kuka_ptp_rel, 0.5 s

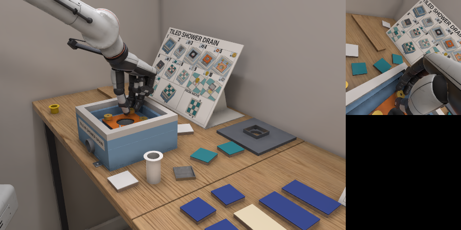R joints 50 1 121 22 29 -50, 450 -368 101, 0 1 -100, 86 -51 0, 14, tips 20 48 176, 34 84 178, 9 84 178, -14 61 80, -31 59 72. Torso joints 458. Base. Camera -486 -464 492, 91 -4 -41, -3 -100 1

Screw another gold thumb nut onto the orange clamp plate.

PTP_REL {A1 -5.64, A2 -1.81, A3 2.05, A4 -34.03, A5 -4.66, A6 52.05}
GRIP(0.1)
